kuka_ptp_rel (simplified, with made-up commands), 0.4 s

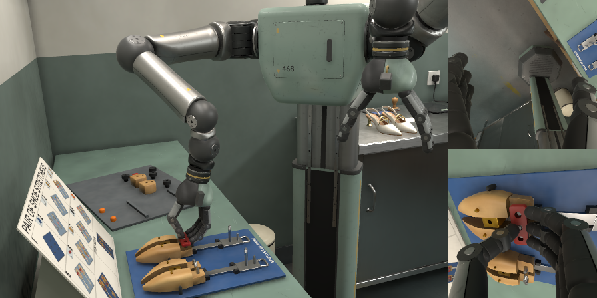R joints 90 31 -120 108 -70 -21 32, 486 -206 910, 17 -19 -97, -68 69 -25, 8, tips 0 -13 143, 23 12 146, 0 12 146, -23 12 146. L joints 138 40 -130 110 -73 31 -118, 498 256 1207, 0 0 -100, 0 -100 0, 126, tips 0 76 145, 23 -74 147, 0 -74 147, -23 -74 147. Torso joints 851. Base. Camera 1325 354 1429, -85 -45 -29, -45 89 -4

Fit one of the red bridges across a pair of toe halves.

R: PTP_REL {A1 0.28, A2 0.13, A3 0.15, A4 0.55, A5 -0.38, A6 0.09, A7 0.41}
R: GRIP(0.0)
L: PTP_REL {A1 0.03, A2 0.05, A3 0.01, A4 0.09, A5 0.00, A6 -0.03, A7 0.05}
